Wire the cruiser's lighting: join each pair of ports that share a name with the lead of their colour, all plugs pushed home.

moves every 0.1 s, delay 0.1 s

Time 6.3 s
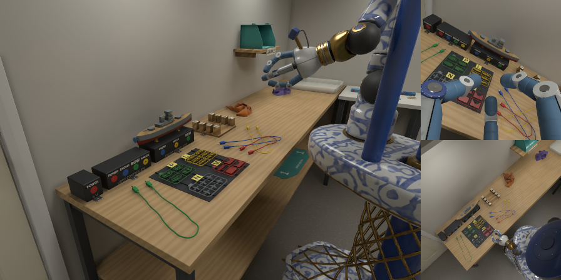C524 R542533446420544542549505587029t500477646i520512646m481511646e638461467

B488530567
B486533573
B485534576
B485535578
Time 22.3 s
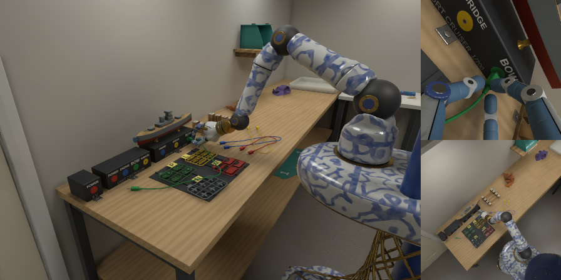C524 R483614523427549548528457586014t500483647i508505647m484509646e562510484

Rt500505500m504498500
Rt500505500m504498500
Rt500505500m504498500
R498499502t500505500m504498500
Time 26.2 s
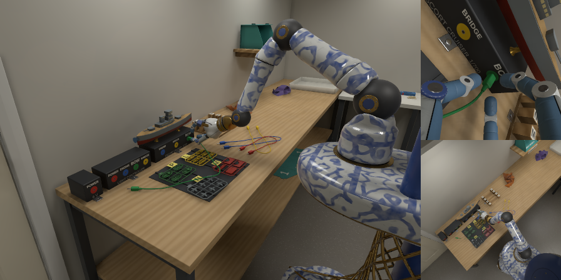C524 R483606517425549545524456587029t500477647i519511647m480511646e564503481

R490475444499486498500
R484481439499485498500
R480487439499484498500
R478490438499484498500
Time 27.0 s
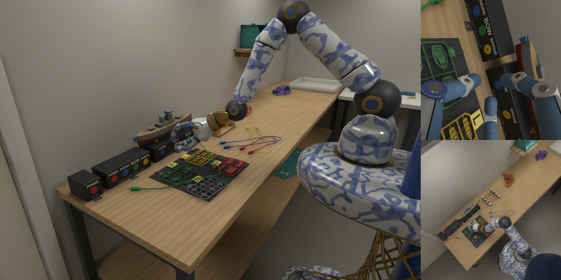C524 R465597464417555508481458589029t500477647i519511647m480511646e559493466

R471510443500484498500e479514487
R470514446500485498500e478520490
R472519455500488498500
R477523466500491499500
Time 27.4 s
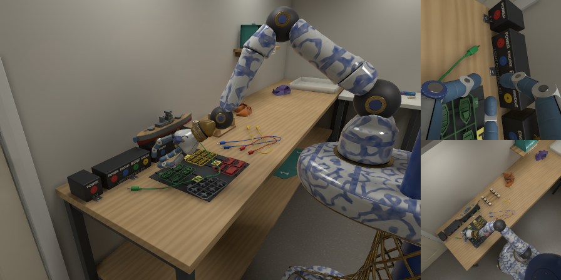C524 R452604442418557492463459583029t500477647i519511647m480511646e550501460

R484522479500494499500
R489518490
R495510497
hold
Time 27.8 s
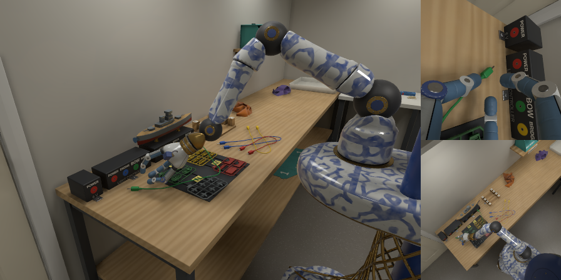C524 R448610438419558489460459582029t500477647i519511647m480511646e544508459

hold
hold
R489503500499505500500
R479506499499508500500
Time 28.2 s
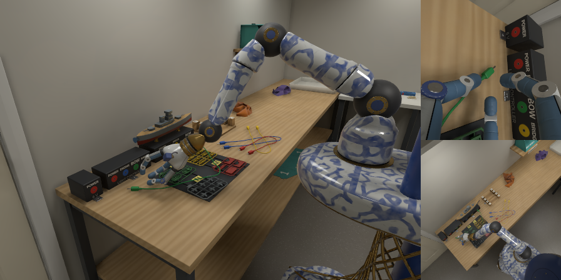C524 R445611438419557492463460584029t500477647i519511647m480511646e543509458

R475512497500509500500
R477516498501507501500
R484517498
R491515499500502500500t500503500i497499500m502499500
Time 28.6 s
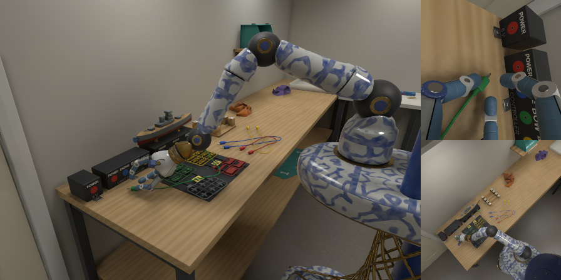C524 R438616438418557498470459586029t500477647i519511647m480511646e537517450

R497509500t500505500i495497500m504498500
Rt500505500
R500501500t500505500i495497500m504498500
R500501500t500505500i495497500m504497500
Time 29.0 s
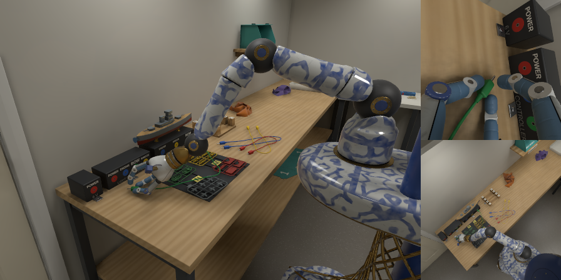C524 R437619438418557499471459586019t500483647i515508647m484510646e536519449

R500501500t500505500i495497500m504498500
R501501500t500505500i495497500m504497500
Rt500500499i495497500m500499500
Ri495497500m499499500
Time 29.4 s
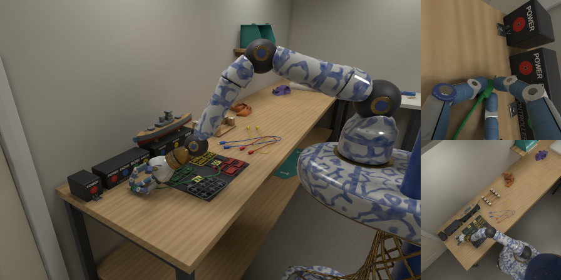C524 R437619438418557499471459586011t500486647i509505647m487509647e536519449

Rt500499499i495497499
Rt500505499i497498498m504497498
Rt500508497i494497495m508494496
Rt500508497
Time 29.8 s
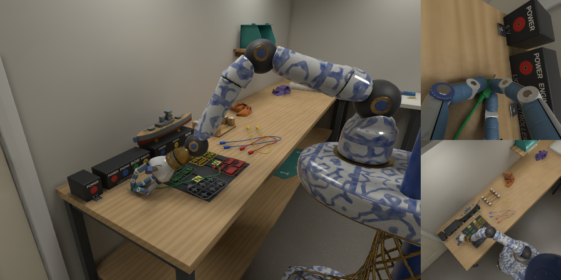C524 R437619438418557499470459586007t500487646i505503646m487509647e536519449

Ri495497497m508494496
hold
R500498500t500507497m508493495
R500486501
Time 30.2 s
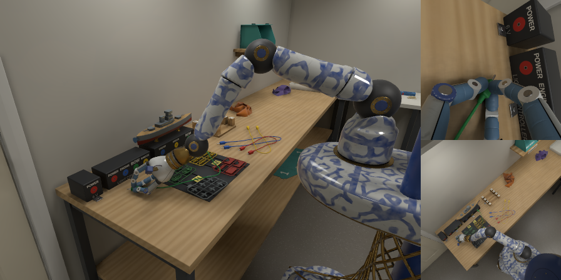C524 R437619438418557499471459586005t500487646i504502645m488509646e536519449

R501471502500502500500
R505454506500508501500m508492495
R509446510501516502500t500508496i497498498m508492495
R512452516501524503500i496498497m508491495
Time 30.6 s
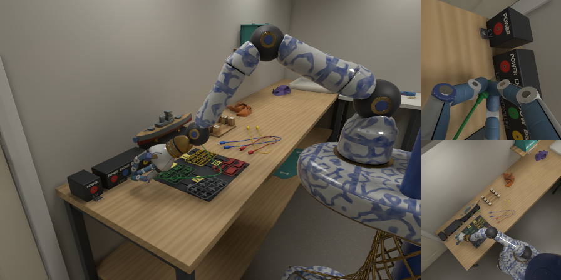C524 R439602440417556508481459589003t500488646i501501644m489509646e541505443

R514468521502529504500t500509496i495497497m508490495
R511493525502531504500m508493495
R507515526503530504500i496497497
R501533523502523502500
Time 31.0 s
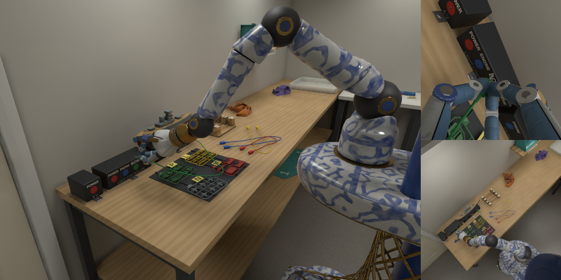C524 R443597450424551541519458589000t500489646i501501643m490508646e541502426

R497541518502515501500
R495536512501508501500
R495526506
R497514502t500506497i498498498m507494496
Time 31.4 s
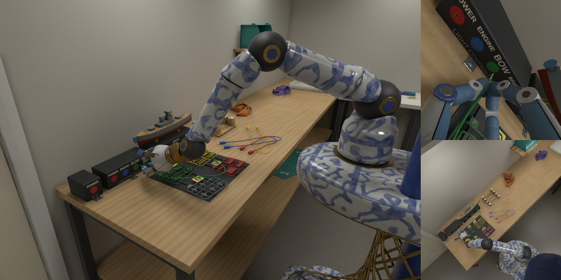C524 R442611456430550552532457585000t500489646i501501643m490508646e534516424

Rt500503499i501500500m503496498
R501500500t500502499i502500501m502497498
Rm503496498
R501498500t500503499i500499500
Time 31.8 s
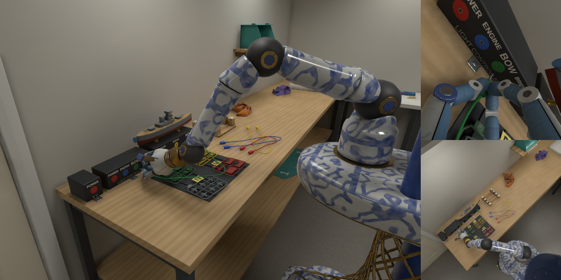C524 R442612456430549552532457585002t500489646i502502644m490508646e534517424

R505491494500499499500
R508484487500497498500
R507484475499490497500m504497498
R503492466497483495500
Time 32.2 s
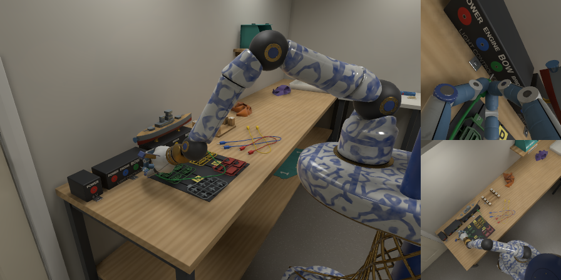C524 R444607448427552544522457588002t500489646i502502644m489508646e537510423

R499509470497483494500t500504498
R496524479498487495500t500505498i498498499m506496497
R496527489498493498500i497497498m507495496
R499521495499497499500t500506497i496497497
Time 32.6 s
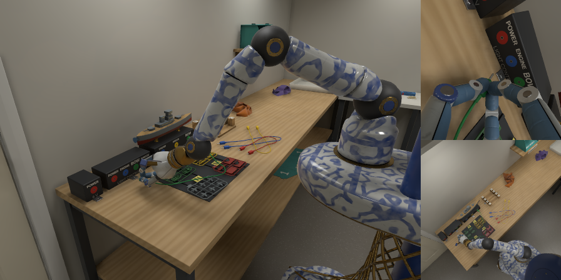C524 R443615441424557532507459591001t500489646i502502644m490508646e536512425

R501511499t500505497i497498498
Rt500503499i500499500m504497498
Rm503495498
Rt500504498i498498499m504494497
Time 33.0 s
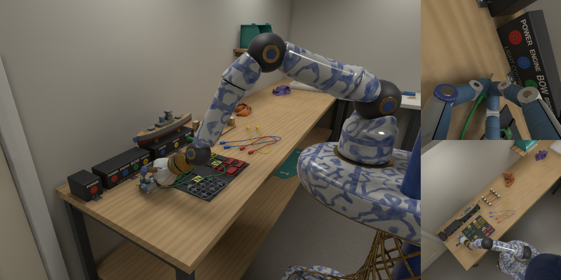C524 R443617440424557531506459591001t500490646i502502644m491509646e535514425

Rt500503499i498498499m503495498
R500501501t500501499i499499499m501498499
R500500501t500499500i501500500m499500500
Rt500498500i501501500m499501500
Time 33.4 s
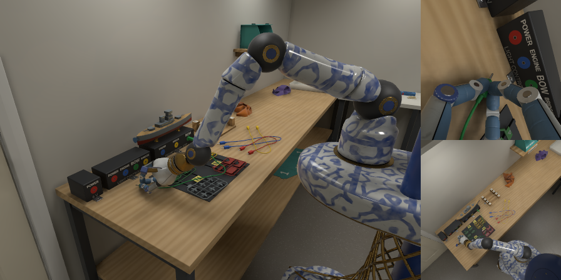C524 R443617440424557531506459591002t500489646i502502644m490509646e535514425

R500499500t500498500i502501500m498501500
R500498500t500498500i503502500m497501500
R501496500t500495500i508504501m494502500
R505491499t500490500i514507502m490504500
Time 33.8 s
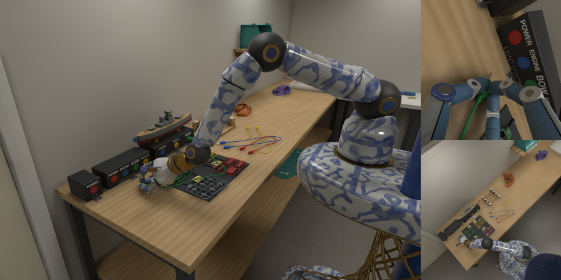C524 R443617440424558531506459591009t500486646i506504644m487510646e535514425

R510486496i513507502m493502500
R517484493i510505502m496500501
R522487492
R520492492
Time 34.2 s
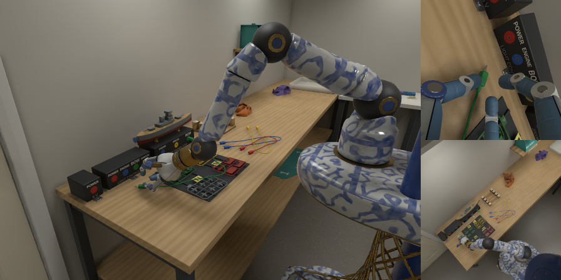C524 R449611438424557531506459591029t500477646i519511646m481512647e539506425

R514496494500500500500
R508499497
Rm499500500
R500499500
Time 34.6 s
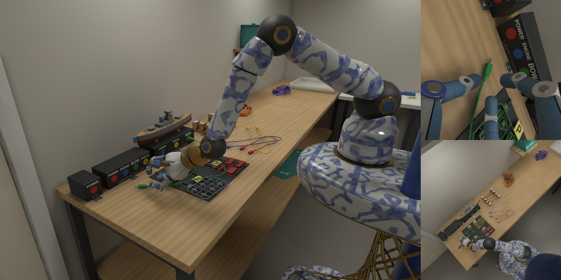C524 R453610436424557531506459591029t500477646i519511647m481512647e540504424

hold
R500498500500499500500
R502494502499496499500
R503489505499491498500
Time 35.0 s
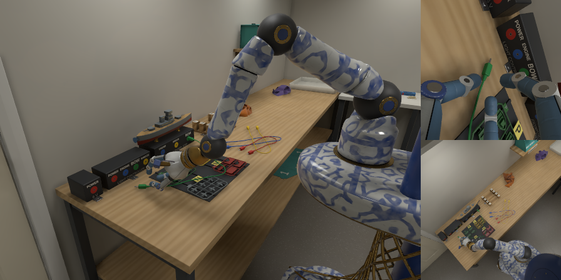C524 R453609436424558529503459591029t500477646i519511647m480512647e541503425

R504490509498485496500
R504494510498480494500
R502501511498479493500
R499505509499481494500
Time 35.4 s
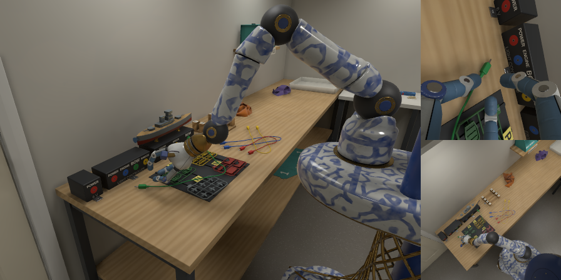C524 R455607439424564509478461590030t500477646i519511647m480512647e545498440

R496508506499487496500
R494509504499492498500
R495506502
hold
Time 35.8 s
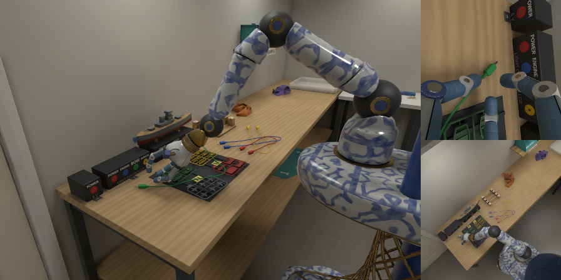C524 R453610441426567499465463586030t500477646i519511647m480512647e544502449

R500500499500499500500
R500500500
hold
hold
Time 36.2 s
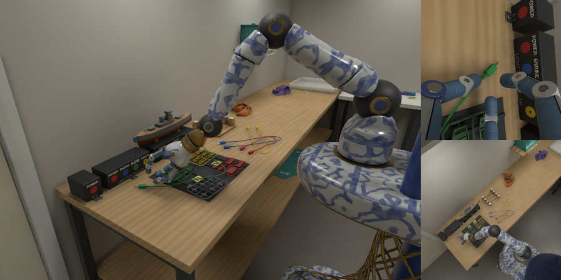C524 R453610441426567498464463586030t500477646i519511647m480512647e545502450

hold
R490502500
R480506499
R475512499
R477516499
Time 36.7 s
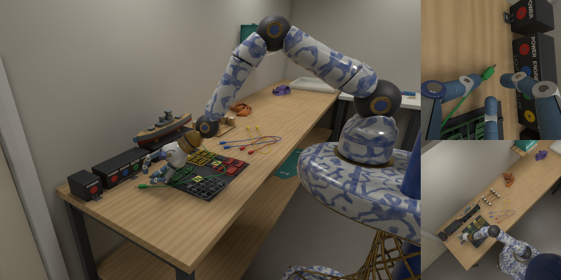C524 R447612441426567498464463586030t500477646i519511647m480512647e541507449

R485516500
R492514500t500502500i498499500m503498500
R497508500t500504500i496498500m505497500
R500504500
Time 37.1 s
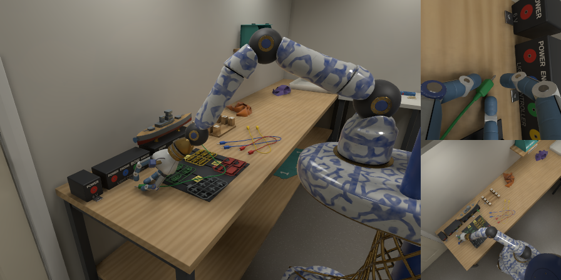C524 R442618441426567498464463586027t500479646i519511647m481511647e538513448

Rt500503501i495497500m505497500
R500502500t500503501i496497500m505497500
R500502500t500503501i495497500m505497500
R500502500t500504501i495497500m505497500
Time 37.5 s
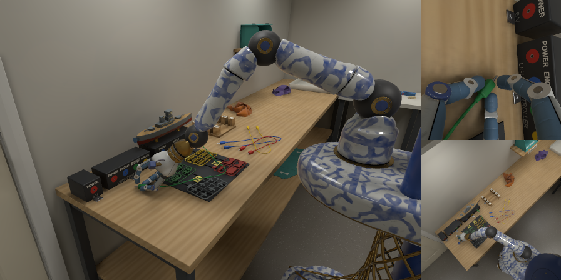C524 R442619441426567498464463586015t500484646i514508647m487508647e538514448

Rt500499500i495497500m501499499
R500502501i495497500m500499499
Ri495497500
Ri495497499
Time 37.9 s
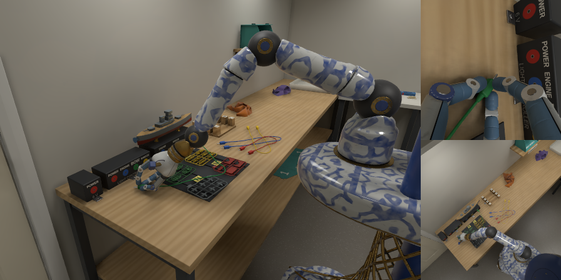C524 R441619441426567498464463586010t500485646i508504647m487508647e538514448

Rt500502500i497498498m505496498
Rt500505498i493497495m509494495
Rt500508496i489494492m512492493
hold
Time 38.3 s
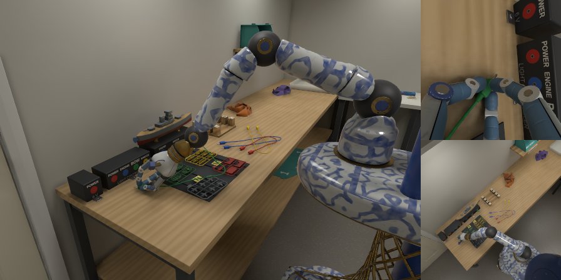C524 R441619441426567498465463586008t500485646i506503646m489508647e538514448

R501500500500501500500i491495494
R502490502500504500500t500507497i492495495
R504479505500508500500
R506473509501516502500i498498499m508493495
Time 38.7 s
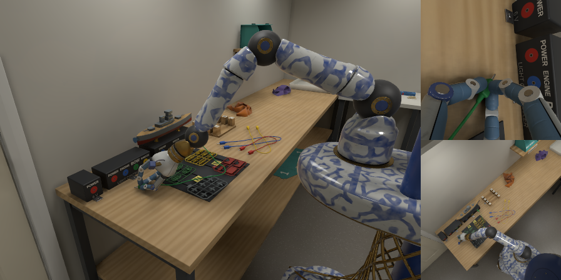C524 R442616441425566501468463587004t500486645i503501644m490508646e539510445

R507475514501524503500t500506498i500500501m507493496
R506482518502529504500t500507497i499499500m508492495
R504489521502530504500t500508496i497498498m508491494
R500499521503528503500m509490494
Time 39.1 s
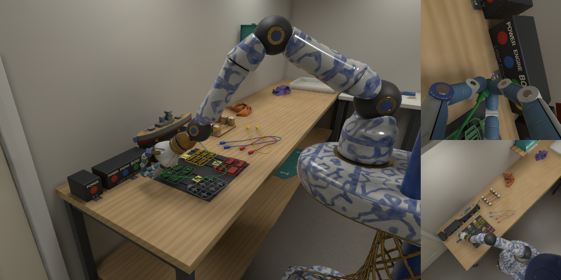C524 R445608448427563526499462592005t500486646i503501644m490508646e539505424

R496506519503523503500
R492512514502515502500t500508496i498498499
R492513511
R495510506501503500500t500507497i500499500m507491495
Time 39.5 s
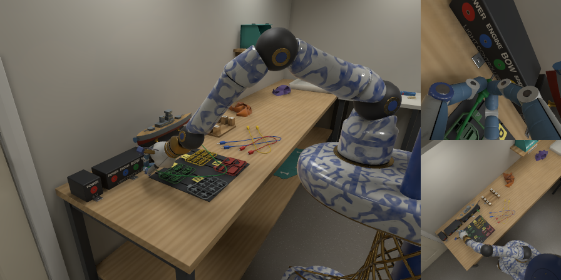C524 R443611455435560546525461588004t500486646i503501644m490507646e536515411

Rt500506497i501500501m506491495
Ri501501501m505491496
Rt500507497
hold
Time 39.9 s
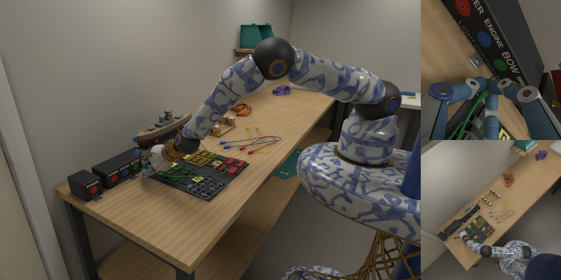C524 R442612457435560547527460588005t500485646i504501645m489507646e536516410

R500500500500500501500t500508496i499499500m507490495
R496498499503501504500t500510495i498498498m509489493
R492496499505502506500
R491497500504501505500m509488493
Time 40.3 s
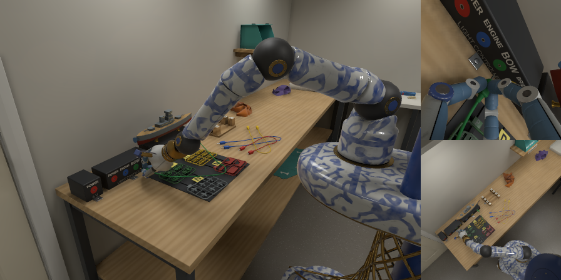C524 R441612456434557549529459586005t500486646i504501645m489507646e535518409

R493498503i498499499
R496500505
R497502504
R497503503
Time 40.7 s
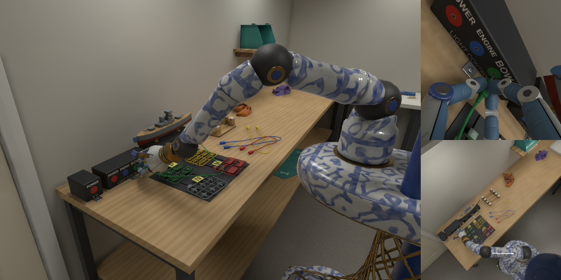C524 R438611458432553551531458585004t500486646i504501644m489507646e535520410

R497503504
R498502504t500511495
R497501503
R496500503
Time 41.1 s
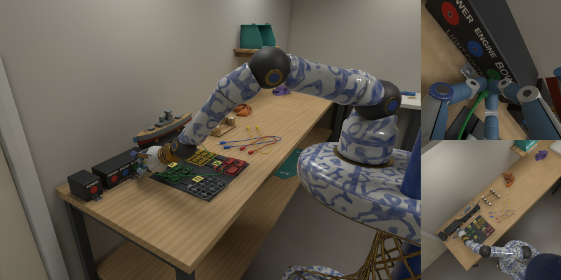C524 R437612459432553551531458585004t500486646i504501644m489507646e534522411

R496499503
R495500504t499512493i498498499m511486491
R494500504t499513493i497498499m512485490
R495500504t499514492i496497498m514484489
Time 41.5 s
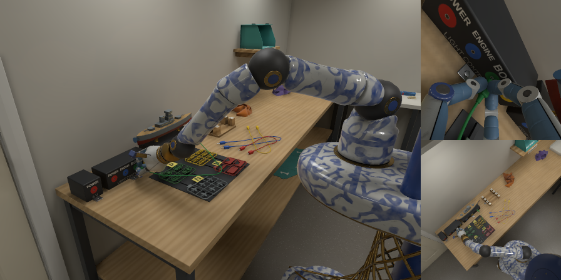C524 R436612460432553551531458585004t500486645i504501644m489507646e533523411

R495500504t499513493
Rt499513493
Rt499513493m514485489
hold
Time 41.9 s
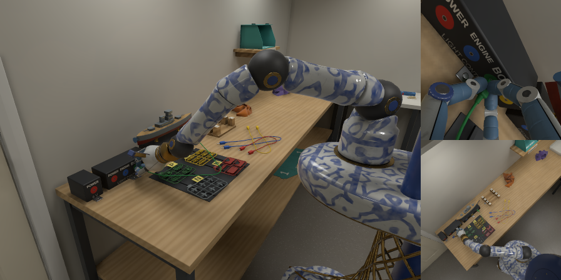C524 R435612460432553551531458585004t500486645i503501644m489506646e533523412

hold
Rt500507497i499499499m507492495
R498501503t500501500i499500500m500500501
Rt500499500i501501500m499500500
R498500502t500498500i502501501m499500500
R500500501t500498499i503502500m499500499
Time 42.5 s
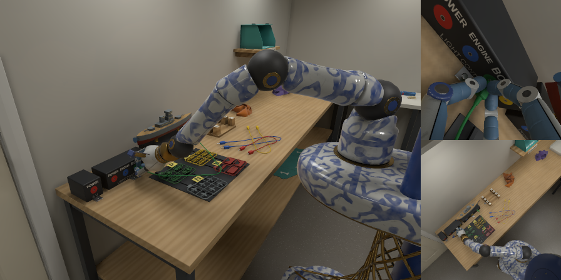C524 R435612461432553551531458585007t500484646i504502644m487508647e533523412

R502500500t500498499i503502500m498501499
R504501498501499501500t500497500i503502500m497502500
R507502496502498502500m498501500e501499495
R509504494502497503500e502497496
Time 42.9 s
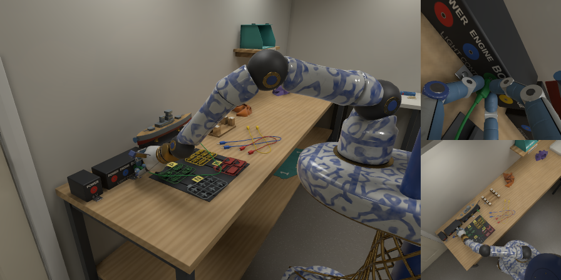C524 R437613459431551551530457585014t500481645i507504644m485509646e534523411

R510504493502496503500t500500501i501501502m502499500e501497499
R508503495501496502500t500503501i499500502m504498500e501497500
R504502497i502502501e501498500
R502501499t500504500m504498500
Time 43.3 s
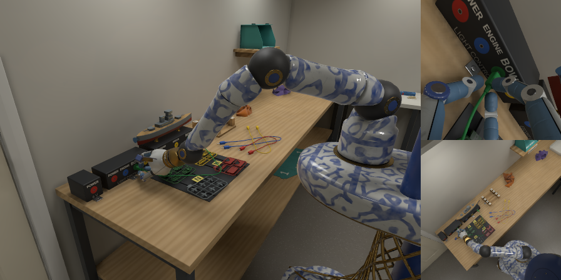C524 R439614457427549548528456586012t500483646i509506647m488507646e534522411

Rt500505500m504497500
Rm504497500
R499500501t500504500m504497500
R498499502t500505500m501500500
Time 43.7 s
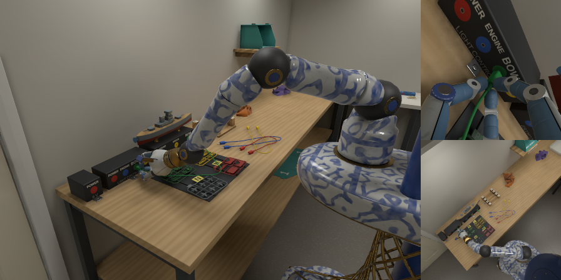C524 R439614457427549548527456586007t500487647i510506646m491505647e534522411

R497499503t500501500i499499500m502499499
R496498504t500505497i493496496m508495495
R495498506t500509494i487492492m515492490
R493498506t500506496i493496496m510495494
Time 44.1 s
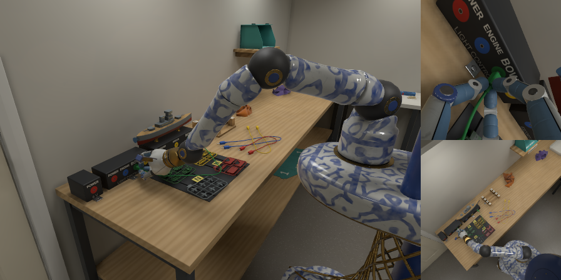C524 R438614458427549548527456586005t500488646i508505645m491504646e534522411

R492498507t500505498i495497498m508497497
R492498507m508497497
R493498506
R492498507
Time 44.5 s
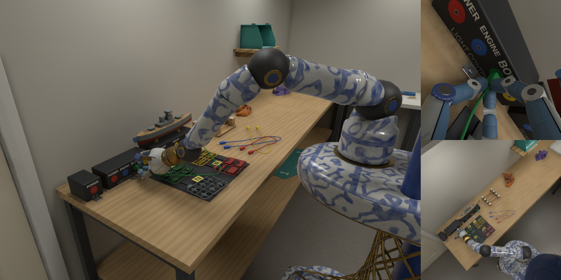C524 R437613459427550548527456586005t500487646i508504645m490503646e534522412

R492498508
hold
hold
R496499505
R499499502
